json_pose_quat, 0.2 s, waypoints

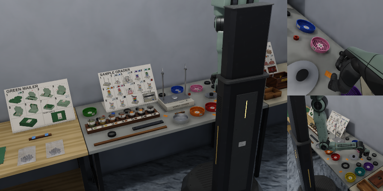R 496 -196 45, 3 1 -100, 99 14 3, 17, tips 22 31 128, 23 81 130, 8 52 89, -14 48 80. Base. Camera -1335 847 957, 88 -21 -42, -26 -96 -6
{"arm": {"position": [0.496, -0.196, 0.045], "rotation": [0.008, 0.654, 0.756, 0.010], "gripper": 0.017, "thumb": [0.022, 0.031, 0.128], "index": [0.023, 0.081, 0.130], "middle": [0.008, 0.052, 0.089], "ring": [-0.014, 0.048, 0.080]}, "base": [0.000, 0.000, 0.000]}

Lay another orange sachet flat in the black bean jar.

{"arm": {"position": [0.496, -0.194, 0.017], "rotation": [0.009, 0.654, 0.756, 0.011], "thumb": [0.022, 0.032, 0.128], "ring": [-0.014, 0.049, 0.080]}}
